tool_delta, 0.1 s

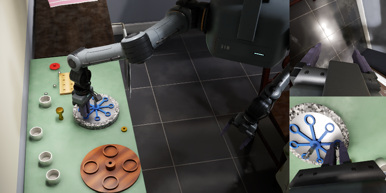R -257 1272 1281, 0 100 0, -43 0 -90, 14. L 397 1404 1241, -45 89 -12, -82 -35 46, 94. Base. Camera 2193, 0 68 74, 100 0 0

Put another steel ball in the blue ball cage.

R502500503500500500495 L500500500 B500500500
